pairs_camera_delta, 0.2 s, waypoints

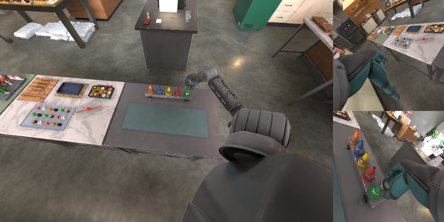R 179 -193 859, 0 47 88, -53 -75 40, 38, tips 15 19 124, 24 72 126, 6 72 125, -10 42 56. L -487 285 280, 0 47 88, 86 44 -24, 96, tips 15 12 123, 21 -106 124, 4 -106 125, -12 -107 122. Base. Head -60 62. Camera 819, 0 -47 -88

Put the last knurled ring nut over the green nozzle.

R: position x=-4 y=+9 z=+15 rotation rx=+0.0 ry=-0.7 rz=-1.3 grip=-15 thumb thumb_x=+2 thumb_y=+22 thumb_z=-4 index index_x=-1 index_y=-11 index_z=-2 middle middle_x=+0 middle_y=-11 middle_z=-3 ring ring_x=+0 ring_y=+0 ring_z=+0 | L: position x=+0 y=+0 z=+0 | base forward=+0 left=+0 turn_left=+0.0 | head pan=+0.1 tilt=+0.0
